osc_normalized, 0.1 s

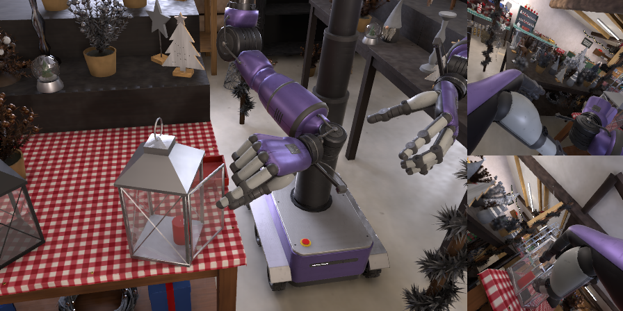R 646 -521 118, 11 -81 -57, 49 -46 74, 24, tips 26 49 218, 37 128 227, 9 70 112, -18 66 103, -38 66 96. L 558 -59 217, -1 -88 -47, -100 2 0, 168, tips 26 18 216, 37 -182 218, 7 -183 219, -22 -184 213, -49 -181 180. Camera 1422 -672 819, -80 16 -58, 18 98 2

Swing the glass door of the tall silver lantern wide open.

[-0.030, 0.046, 0.039, -0.010, -0.009, 0.028, 0.71, 0.000, 0.000, 0.000, 0.005, 0.008, 0.000, 0.000, 0.000, 0.000, 0.000, 0.000, 0.000, 0.000, 0.000, 0.000, 0.000, 0.000, 0.000, 0.000, 0.000, 0.000, -1.00, 0.000, 0.000, 0.000, 0.000, 0.000, 0.000, 0.000, 0.000, 0.000, 0.000, 0.000, 0.000, 0.000, 0.000, 0.000]
